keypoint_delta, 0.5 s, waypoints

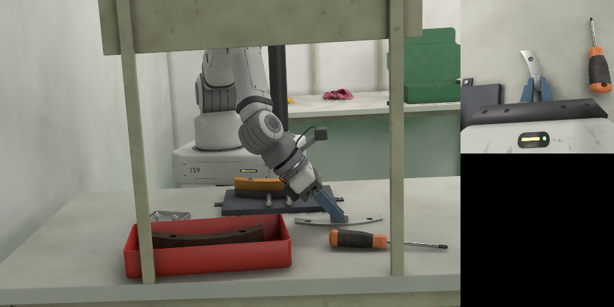R 191 382 1179, 64 77 -4, -7 1 -100, 13. Camera 1255, -1 21 98, 100 6 0

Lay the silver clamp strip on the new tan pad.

R498474502499501487501500512
